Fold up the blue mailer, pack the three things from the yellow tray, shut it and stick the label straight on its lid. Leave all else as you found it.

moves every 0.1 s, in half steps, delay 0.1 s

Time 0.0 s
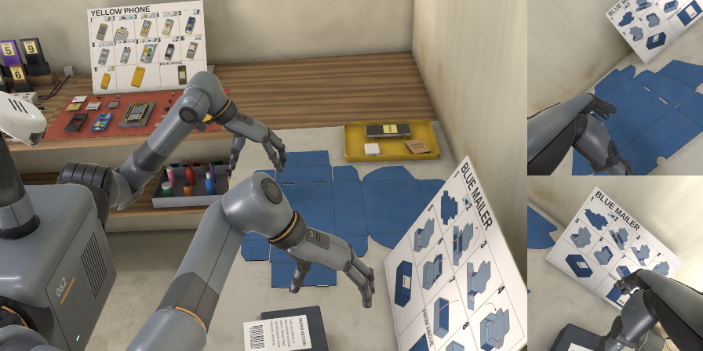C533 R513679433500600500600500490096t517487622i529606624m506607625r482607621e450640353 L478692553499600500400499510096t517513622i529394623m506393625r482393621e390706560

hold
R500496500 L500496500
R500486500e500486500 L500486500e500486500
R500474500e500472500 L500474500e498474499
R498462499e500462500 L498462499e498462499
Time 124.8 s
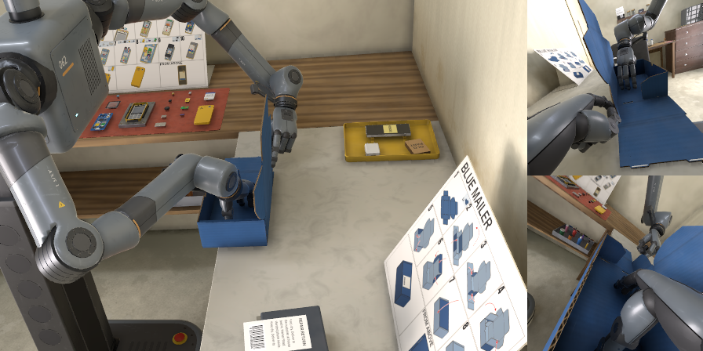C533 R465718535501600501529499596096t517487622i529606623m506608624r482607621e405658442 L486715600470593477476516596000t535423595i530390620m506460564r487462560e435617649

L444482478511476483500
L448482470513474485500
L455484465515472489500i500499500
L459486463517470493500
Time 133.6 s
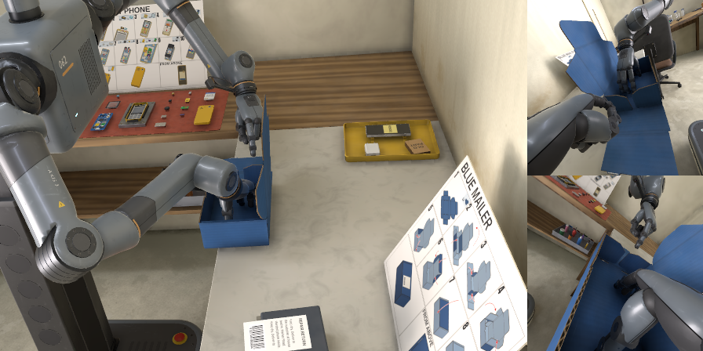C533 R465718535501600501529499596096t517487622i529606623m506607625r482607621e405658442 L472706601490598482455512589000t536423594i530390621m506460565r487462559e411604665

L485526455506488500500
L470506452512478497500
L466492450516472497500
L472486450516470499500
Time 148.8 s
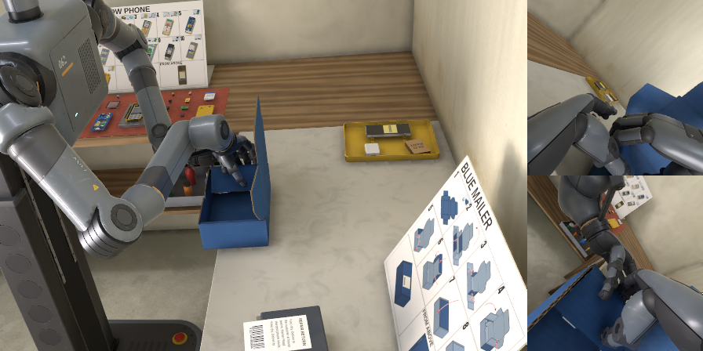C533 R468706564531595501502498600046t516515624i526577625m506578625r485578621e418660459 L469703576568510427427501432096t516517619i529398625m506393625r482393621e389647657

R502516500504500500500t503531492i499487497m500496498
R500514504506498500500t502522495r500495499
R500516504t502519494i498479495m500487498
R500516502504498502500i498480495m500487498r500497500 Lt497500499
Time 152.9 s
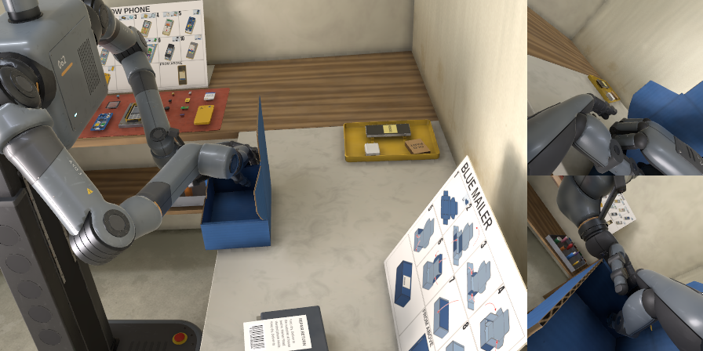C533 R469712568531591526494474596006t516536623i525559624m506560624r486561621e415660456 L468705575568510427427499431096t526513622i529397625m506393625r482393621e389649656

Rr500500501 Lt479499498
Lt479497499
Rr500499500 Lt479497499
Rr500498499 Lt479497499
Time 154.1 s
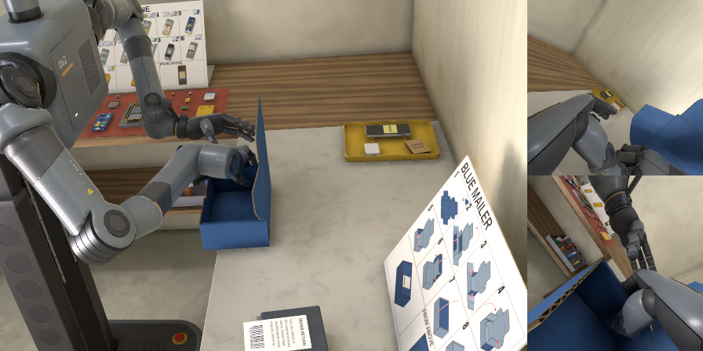C533 R469712568531592526494474596006t516536623i525559624m506559624r486560621e415660456 L463691589568528432429502430096t511513621i529397624m506393625r482393621e388628666

Rt501503500i500498500 L496488520512504505500e499456508
Rt501504499 L497490516510506503500e460478505
Rt501503499 L496490520512508501500e434486503
Rt501504499 L496490520518516495500e456472505
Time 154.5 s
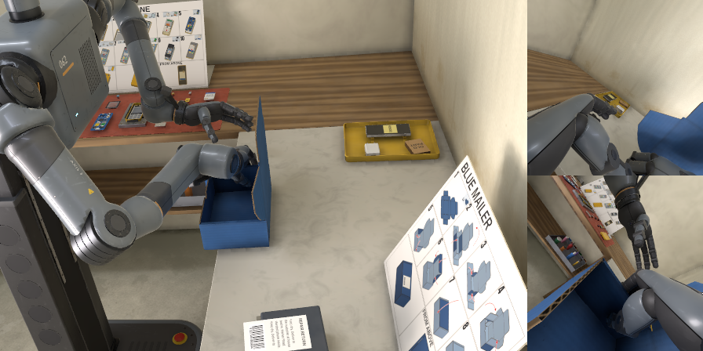C533 R469712568530592526494474596006t516536623i525559625m506559624r486560621e415660456 L462688594564538433426505433096t517513622i529397624m506393625r482393621e385616669

Ri500497499 L497490514521524490500e498458504
Rt501502500i500499499m500499500r499500500 L501492510521528490500e514452505
L501492508521528490500
Rt500503499i500498499 L499492508521528490500
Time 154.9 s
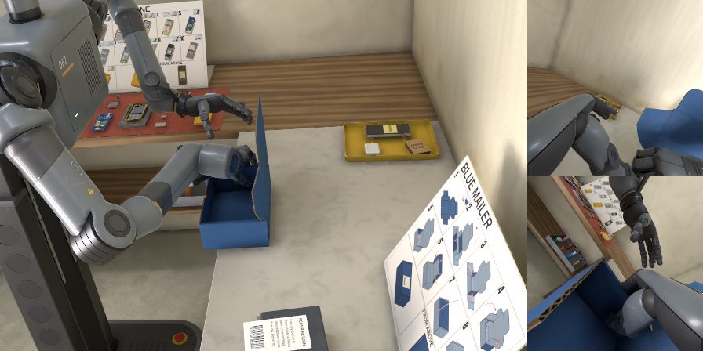C533 R469712568531592526494474596007t516535623i525559624m506559624r486560621e415660456 L461686597553545429416519449096t517513622i529397624m506393625r482393621e382608669

L497492510521528490500
L499492510519528491500
L499492508519528492500
L499492508521528492500
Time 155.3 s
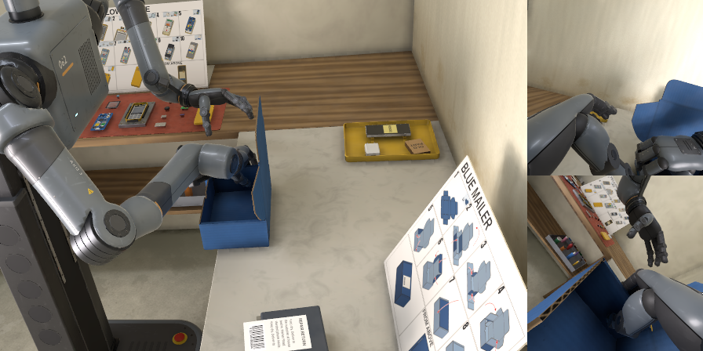C533 R469713568531592526494474596007t516535623i525559624m506560624r486561621e415660456 L460685599541554426409532472096t517513621i529397624m506393625r482393621e386598669

L499492508521528490500
L499490508521528490500
L499490508521528490500
L499492508521528490500
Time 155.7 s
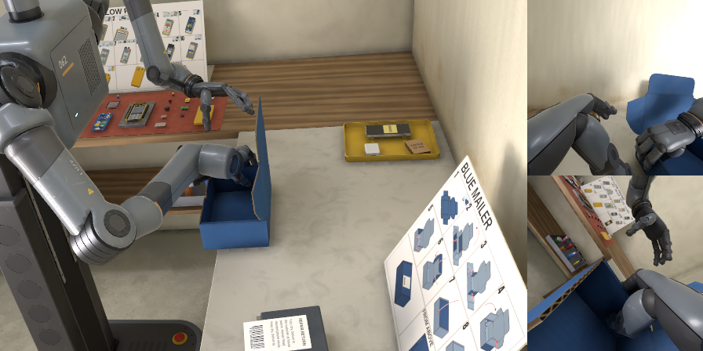C533 R469713568531592526494474596007t516535623i525559624m506559624r486561621e415660456 L459683601528565429409541501096t517513621i529397624m506393625r482393621e392587666

L499492508521528490500
L496492506519528491500
L496492506519530491500
L497492508521530490500
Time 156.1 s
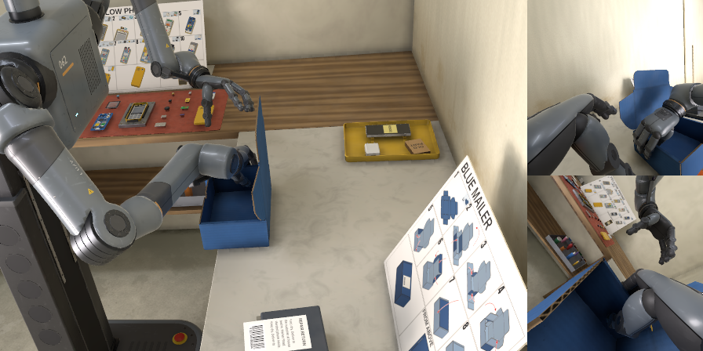C533 R469713568531592526494474596007t516535623i525559624m506559624r486561621e415660456 L459681603519573435414544524096t517513621i529397624m506393625r482393621e395581664

L498490506521528490500
L498490506521528490500
L496492506521528490500
L496492506521528490500
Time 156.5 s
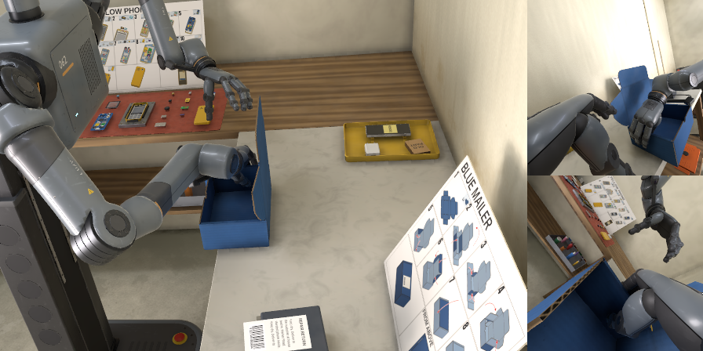C533 R469713568531592526494474596007t516535623i525559624m506559624r486561621e415660456 L458679605511583446427544553096t517513621i529397624m506393625r482393621e400573658

L496492506517524493500
L498496504510516495500
L500500500504506500500
L500500500
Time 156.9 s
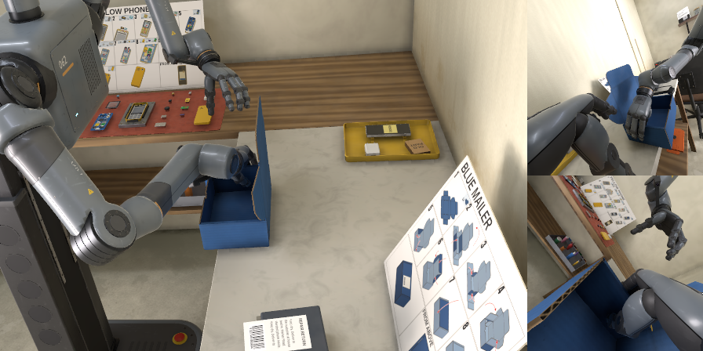C533 R469713568531592526494474596007t516535623i525559624m506559624r486561621e415660456 L458679606508588452436541565096t517513621i529397624m506393625r482393621e402569656

hold
hold
hold
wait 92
R518500499
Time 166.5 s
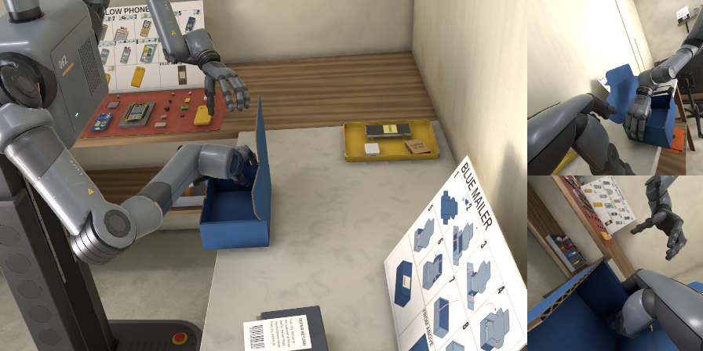C533 R469713568531592526494474596007t516535623i525559624m506559624r486561621e415660456 L458679606507588452435540565096t517513621i529397624m506393625r482393621e402569655

R534500497t500507498i500496499m500497499r500499500
R542500497t501513496i500493498m500496498r500498499
R538500497t501515495i499491497m500495498r500498499
R524500498
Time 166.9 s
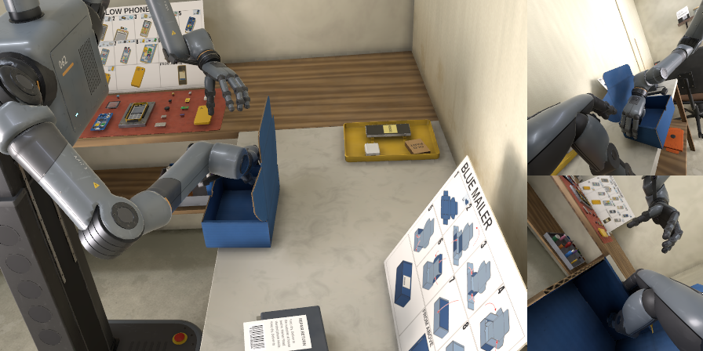C533 R476713567531592526494474596005t516537623i525559624m506559624r486559620e419658457 L458679606507588452435540565096t517513621i529397624m506393625r482393621e402569655

R508500499t501516494i499489496m500495498r500499500
Rt501518493i499487495r500499500
Rt502521492i499486495m500494497r500498500
hold
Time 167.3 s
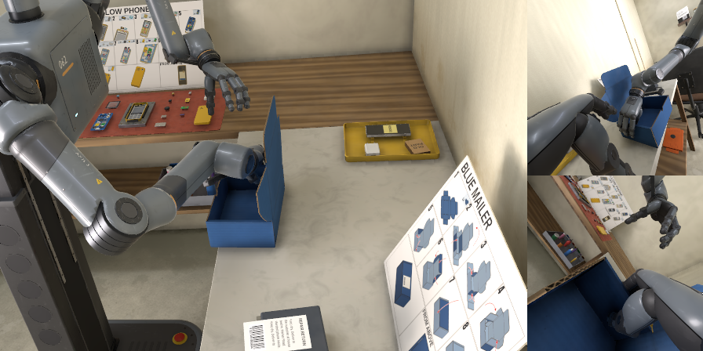C533 R478713567531592526495474597004t516538622i525559624m506558624r486559620e421656458 L457679606507588452435540565096t517513621i529397624m506393625r482393621e402569655

Rm500493497r500497499
hold
B501500500
Rt501514495i499490496m500495497r500498499 B509500500
R500500500502500500500t501513496m500495498 B523500500
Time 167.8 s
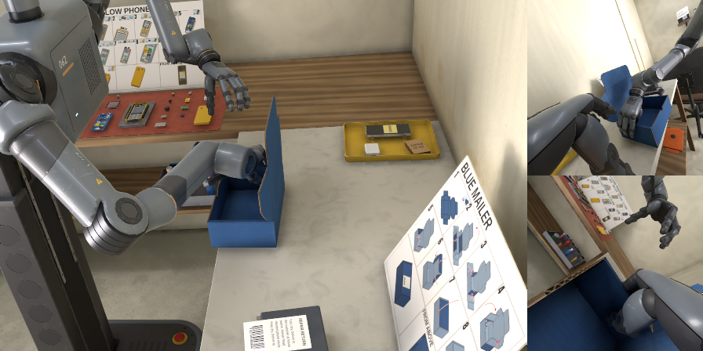C533 R478713567531592526495474597004t516538623i525559624m506558624r486558620e422656458 L458679606507588452435540565096t517513621i529397624m506393625r482393621e402569655

Rt501514495 B539500500
Rt501517494i499488496 B549500500
Rt502520492i499487495m500494497 B553500500
Rt502521492i499486495m500493497 L502500500500500500500 B550500501
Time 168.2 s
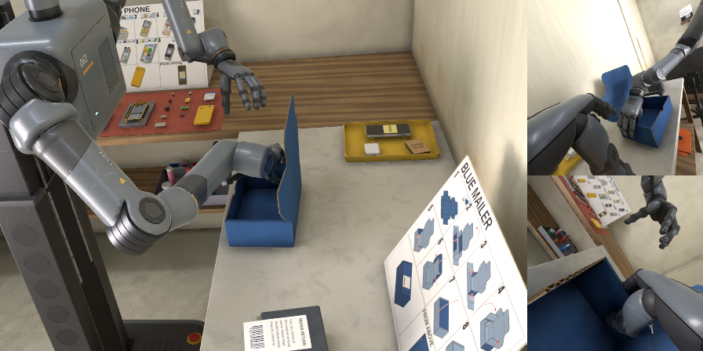C533 R492712566531591527495474596005t516537623i525559624m506558624r486558620e436657456 L472678605508588452435541565096t517513621i529397624m506393625r482393621e416569654

L496498500 B541500501
B528500501
B512500500
hold
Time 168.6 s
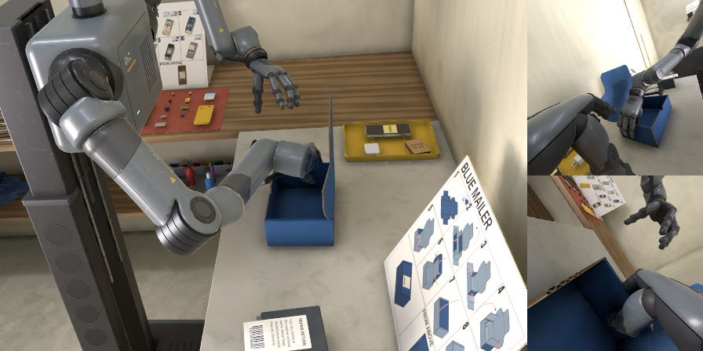C533 R511713565530591527495474596004t516538623i525559624m506558624r486558620e454656455 L491679604507588452435540565096t517513621i529397624m506393625r482393621e434569653

hold
hold
Rt501514495i500491497m500495497
Rt501513495
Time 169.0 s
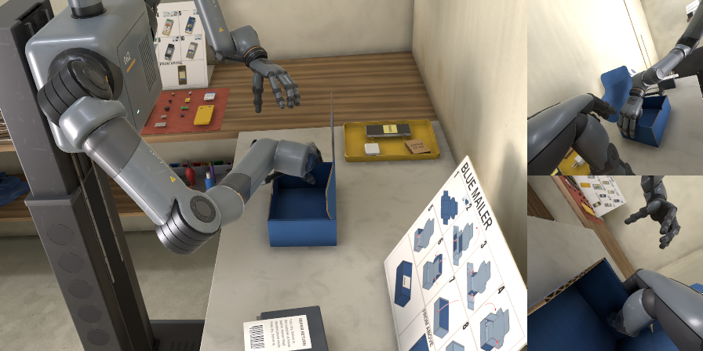C533 R511712565531591527495474596004t515537623i525558624m506558624r486559620e454656455 L490678604508588452435541564096t517513621i529397624m506393625r482393621e435569653

Rr500498499
Rt502516494i500490496m500494497
Rt501513496i500491497m500495498
Rr500499500
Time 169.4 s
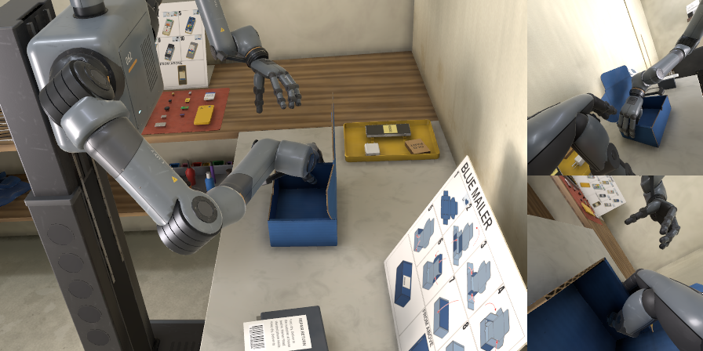C533 R511713565531591527495474596005t515537623i525558624m506558624r486559620e454656455 L491678604508588452435541565096t517513621i529397624m506393625r482393621e435569653

Ri500492497
hold
hold
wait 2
Rt501512496r500498499
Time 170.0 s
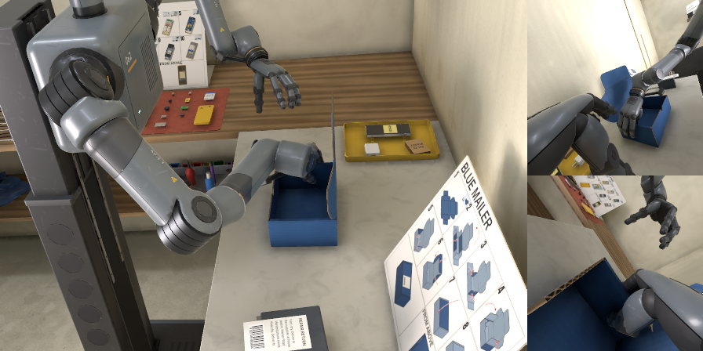C533 R511713565531591527495474596005t515537623i525559624m506559624r486559621e454656455 L491678604508588452435541565096t517513621i529397624m506393625r482393621e435569653

Rt501505498i500497499m500498499r500499500
Rt500499500i500501500m500501500r500501500
Rt500499500i500501500
Rt500499500i500501500m500502500r500502500
Rt500498500i500502500m500502500r500503500
Rt500496500i500504500m500504500r500504500
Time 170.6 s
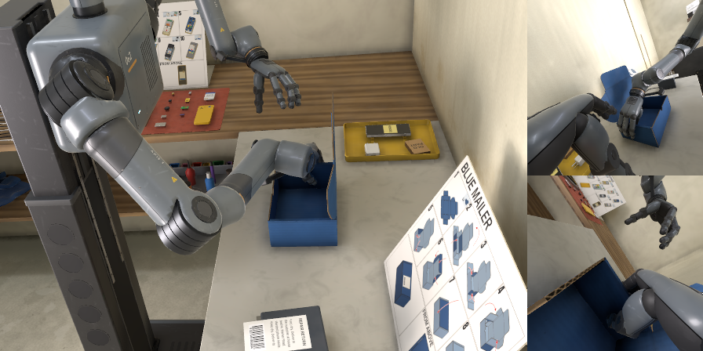C533 R511713565531591527495474596009t515535623i525561625m506561624r486561621e454656455 L491678604508588452435541565096t517513621i529397624m506393625r482393621e435569653

Rt501488500i501509500m500509500r499509500
Rt501486500i501511500m500511500r499510500
Rt501490500r499508500
hold
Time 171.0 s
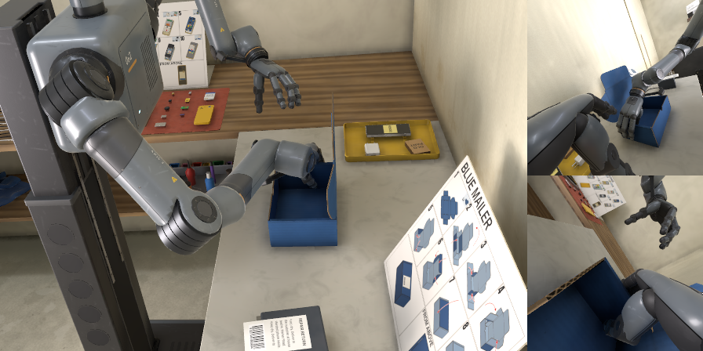C533 R511713565531591527495474596032t516523623i526571625m506571624r485571621e454656455 L491678604508588452435541565096t517513621i529397624m506393625r482393621e435569653

hold
hold
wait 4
R500474500
R500438500
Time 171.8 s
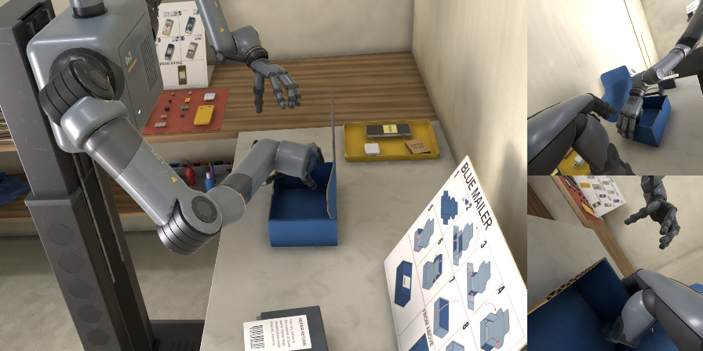C533 R511712565530591527495474596036t516520623i526573625m506573624r485573621e454656455 L491678604508588452435541565096t517513621i529397624m506393625r482393621e435569653

R500416500
R498416498
R492430475496508506500
R482452445495516512500
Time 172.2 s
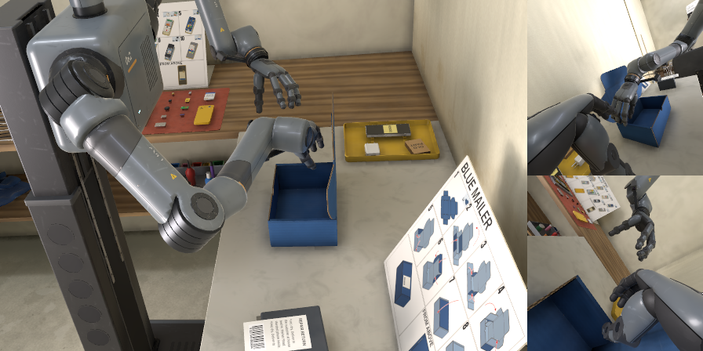C533 R511693563530592525497474597036t517520623i526573625m506573624r485573621e456652450 L491679604508588452435541564096t517513621i529397624m506393625r482393621e435569653

R472468426495522516500
R472470422493524519500
R472470422493524519500
R474470422493524517500t500498500i500502500m500502500r500502500
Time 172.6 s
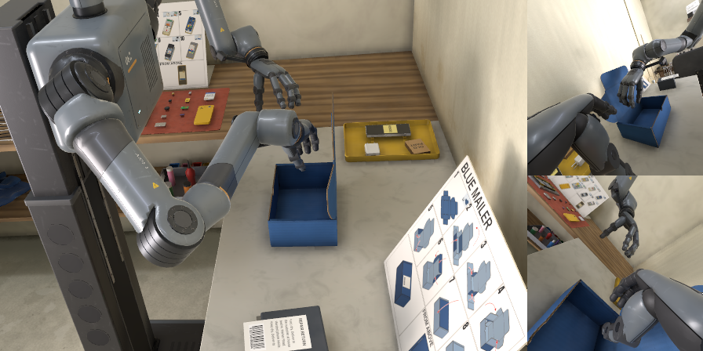C533 R505687548523596518514479597036t517520623i526573625m506573624r485573621e450650441 L491678604508588452435541565096t517513621i529397624m506393625r482393621e435569653

R474470422493524517500t500493500i501507500m500508500r499507500
R476472422493524517500t500491500i501509500m500509500r499509500
R486476419497526514500
R496480414499528510500i500503500
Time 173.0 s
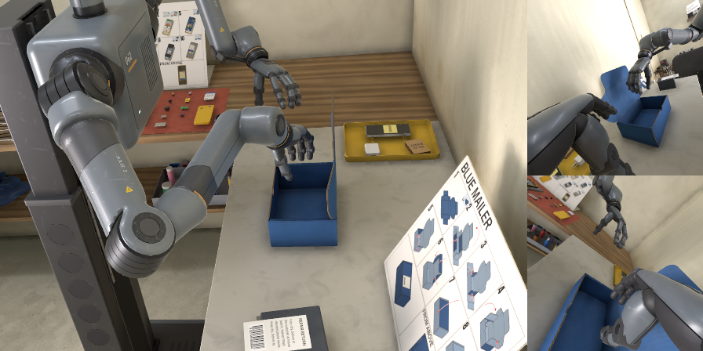C533 R499681531514598510534485593051t516513623i527581625m506581624r484581621e440644429 L491678604508588452435541564096t517513621i529397624m506393625r482393621e435569653

R501484412499530508500
R504486413501530508500
R504484413501530508500
R504484413498530506500
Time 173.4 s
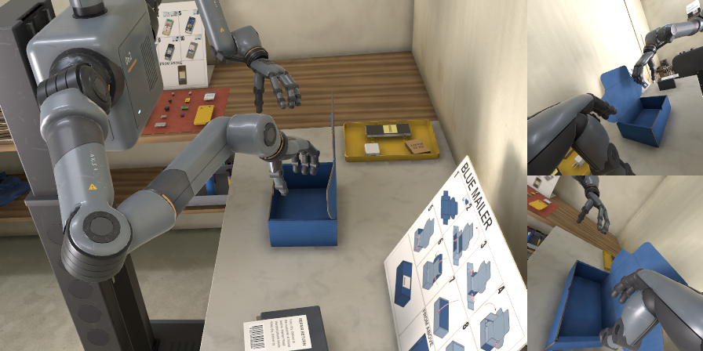C533 R499677512510599508555488583055t516511623i527582625m506582624r484583621e428635419 L491678604508588452435541565096t517513621i529397624m506393625r482393621e435569653

R503484411498530506500
R504484413500530506500
R501490440500520506500
R500496474498508502500
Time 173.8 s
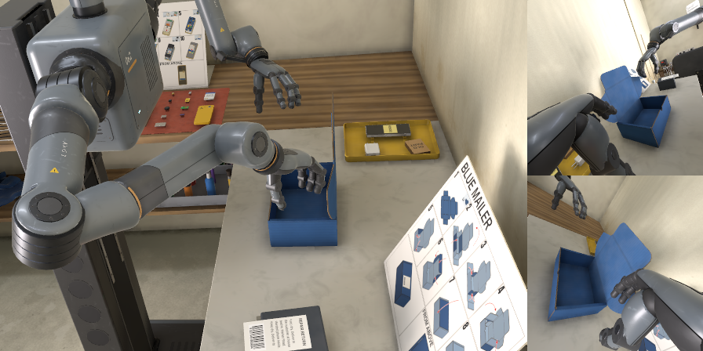C533 R500674493507600506572491569055t516511623i527582625m506582624r484583621e416622412 L491678604508588452435541565096t517513621i529397624m506393625r482393621e435569653

R502500496498502500500
hold
hold
hold
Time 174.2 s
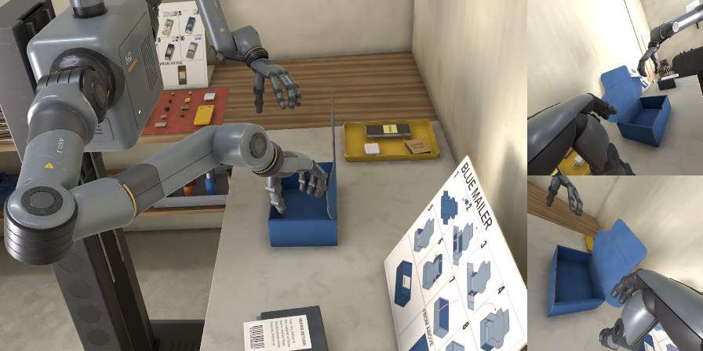C533 R500674492506600506573491568055t516511623i527582625m506582624r484583621e414619412 L491679604508588452435541565096t517513621i529397624m506393625r482393621e435569653

hold
hold
hold
R500504500 L500506500
R500518500e500520500 L500518500e500518500
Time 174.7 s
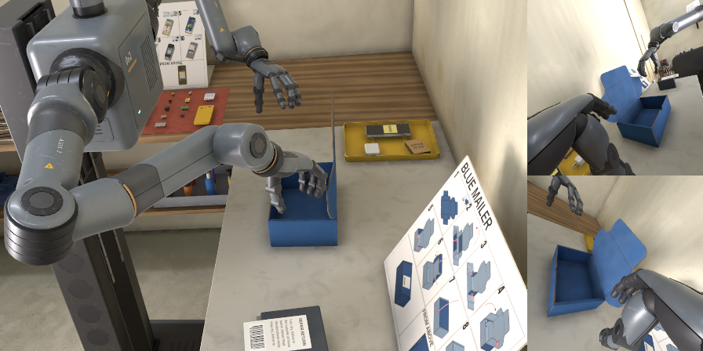C533 R500674492506600506573491568055t516511623i527582625m506582624r484583621e414619412 L491679604508588452435541565096t517513621i529397624m506393625r482393621e435570653

R500534500e500538500 L500534500e502534498
R500546500e498548500 L500546500e498548502
R500552500e498550502 L500552500e495556510
R500546500e500544500 L500546500e498548506
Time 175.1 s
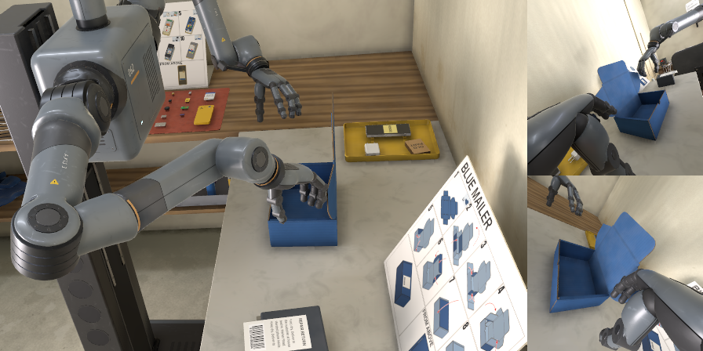C533 R500684492506600506573491568055t516511623i527582625m506583624r484583621e414629412 L491688604507588452435541565096t517513621i529397624m506393625r482393621e434579655

R500540500e500540500 L500538500e500538500
R500538500e500538500 L500538500e500538498
R500530500e500534498 L500530500e503528490
R500516500e500520498 L500516500e507512487
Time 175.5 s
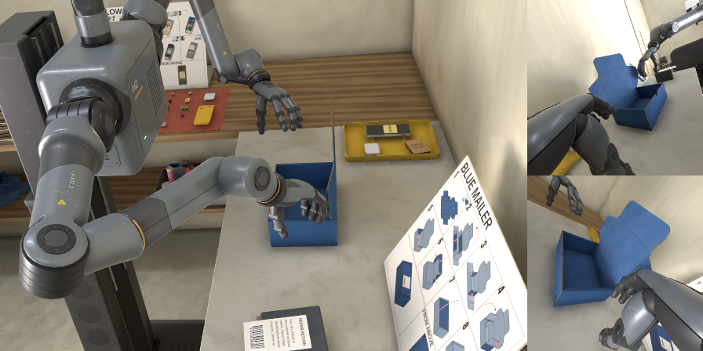C533 R500691492506600506573491568055t516511623i527582625m506582624r484583621e414636412 L491696604508588452435541564096t517513621i529397624m506393625r482393621e434586655

hold
hold
hold
hold
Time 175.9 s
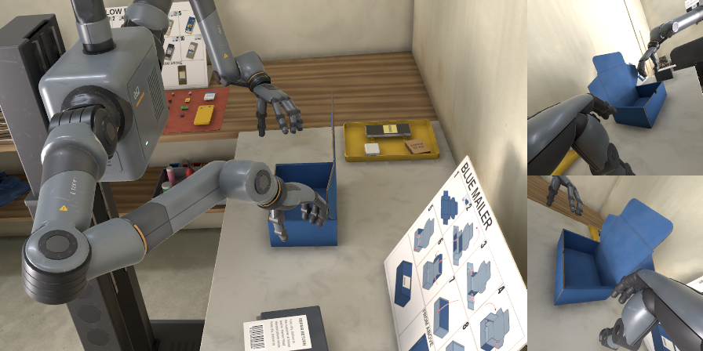C533 R500692492506600506573491568055t516511623i527582625m506583624r484583621e414638412 L491697604508588452435541565096t517513621i529397624m506393625r482393621e435587653

hold
R500500500
L500500500
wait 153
L502502502502498502500
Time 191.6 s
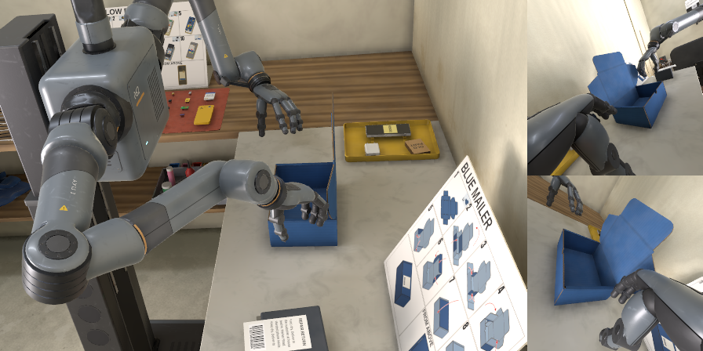C533 R500692492506600506573491568055t516511623i527582625m506583624r484583621e414638412 L491697604508588452435541565096t517513621i529397624m506393625r482393621e435587653

L506504506504496504500e492502503
L513504509505494508500e486506507
L517506515507490510500e485508509
L521508518509486511500e483508511
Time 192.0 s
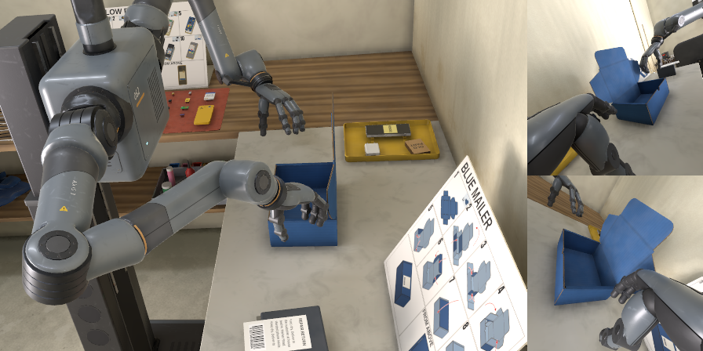C533 R500692492506600506573491568055t516511623i527582625m506583624r484583621e414638412 L493698605506589455431536563096t517513621i529397624m506393625r482393621e433588654

L526512520511482515500e479512514
L532512520511478517500e479516516
L536512521513474519500e479520518
L538512521513470519500e479526518
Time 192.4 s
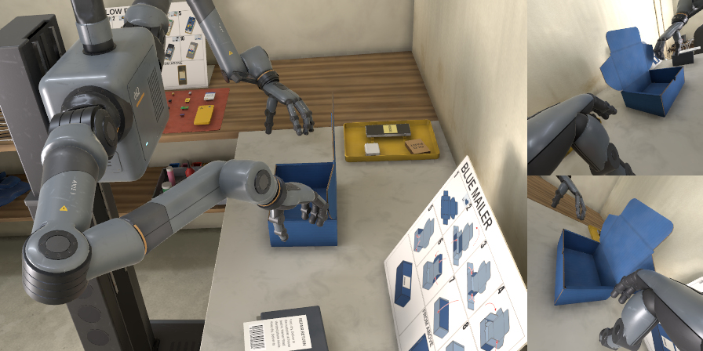C533 R500692492506600506573491568055t516511623i527582625m506583624r484583621e414638412 L499701611500593464417520552096t517513621i529397624m506393625r482393621e428592658

L542512521511468519500e483530519
L543510517512466521500e491534517
L545506515514464521500e495538516
L547504511514462521500
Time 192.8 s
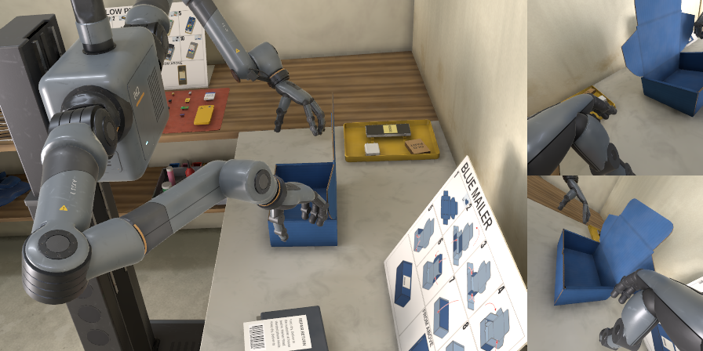C533 R500692492506600506573491568055t516511623i527582625m506583624r484583621e414638412 L507703614494595470406505533096t517513621i529397624m506393625r482393621e426597661

L551498506513460519500
L550496504513460515500
L548490500515460511500e527536506
L546486499515460511500e534528501
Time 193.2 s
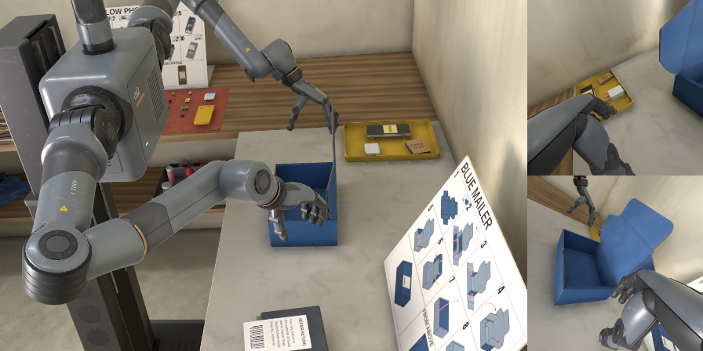C533 R500692492506600506573491568055t516511623i527582625m506583624r484583621e414638412 L517703616489597476401490503096t517513621i529397624m506393625r482393621e428606664

L546476495517462507500e536526499
L542474493516464505500e540520495
L540468493516466501500e542516493
L538464493516468499500e541512491
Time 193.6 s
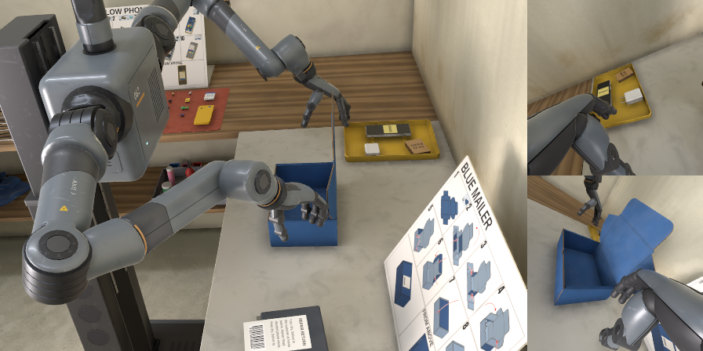C533 R500692492506600506573491568055t516511623i527582625m506582624r484583621e414638412 L526698615490598484405486473096t517513621i529397624m506393625r482393621e436612663

L532464494516470497500e537508491
L528462494516474495500e535504489
L524462494516478493500e531500490
L518466495512482493500e525498490
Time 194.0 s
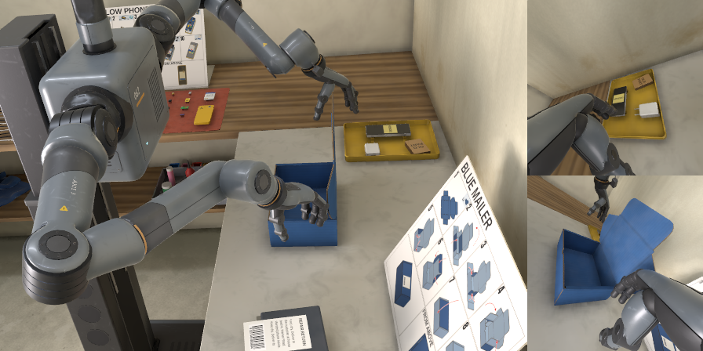C533 R500692492506600506573491568055t516511623i527582625m506583624r484583621e414638412 L534689613496600495413494450096t517513621i529397624m506393625r482393621e446614661

L514474497510486495500e523498490
L510480499508490495500e514498495
L506488500504494496500e506498498
hold
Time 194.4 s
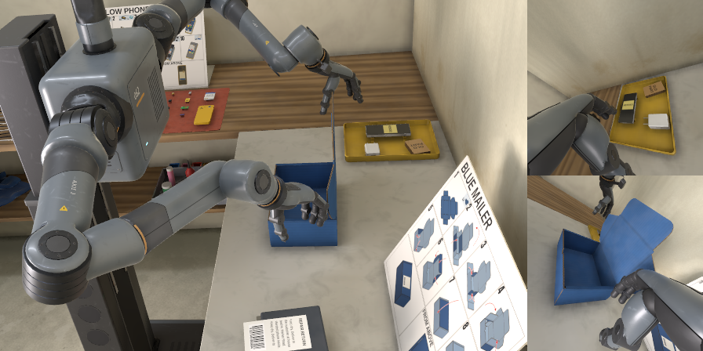C533 R500692492506600506573491568055t516511623i527582625m506583624r484583621e414638412 L536685613500600500417500444096t517513621i529397624m506393625r482393621e449613659

hold
hold
L500500500
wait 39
L521508508500486500500t500489502i500502500m500503500r500504500
L539516515500472500500t500488502i499507500m500509500r501509500
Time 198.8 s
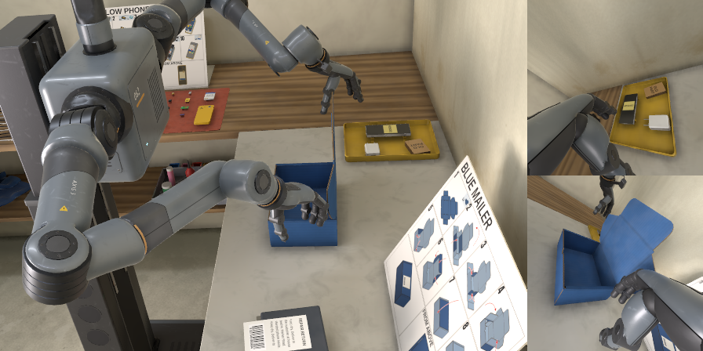C533 R500692492506600506573491568055t516511623i527582625m506583624r484583621e414638412 L536684613500600500418500443096t517513621i529397624m506393625r482393621e449613659

L549518516500466502500i499510500m500512500r501512500
L550518518500466500500t500493500i499509499m500512500r501512500
L550518518502466500500t500494500i500502499m500505500r500505500
L548518518502466500500t500496500i500502500m500504500r500504500
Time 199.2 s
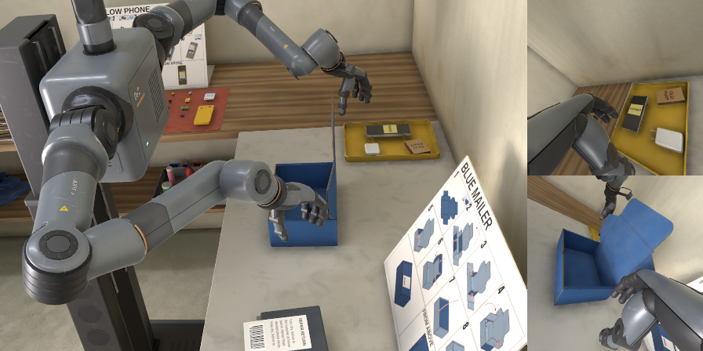C533 R500692492506600506573491568055t516511623i527582625m506583624r484583621e414638412 L546688617500600499433499426077t517500623i528408625m506406625r483406621e459619655

L548518518500466500500t500493500i500503500
L548518518500466498500t500499500i500502500
L548518518502468498500t500501500m500501500e543516461
L548518518502468500500
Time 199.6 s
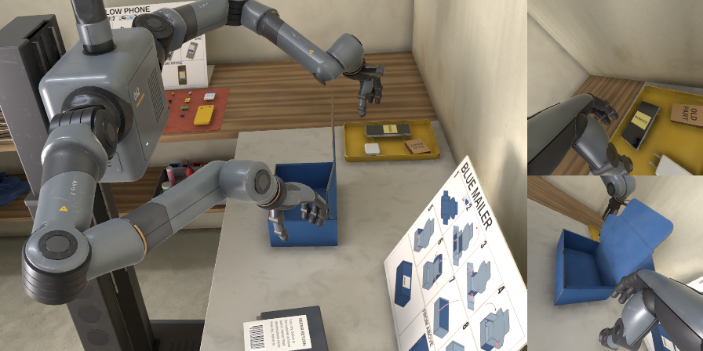C533 R500692492506600506573491568055t516511623i527582625m506583624r484583621e414638412 L557693621500600500457499410068t517494623i527411625m506409625r484410621e471625645

L548518518500466500500
L548520518500466500500
L550518518502468500500
L545516517502470498500
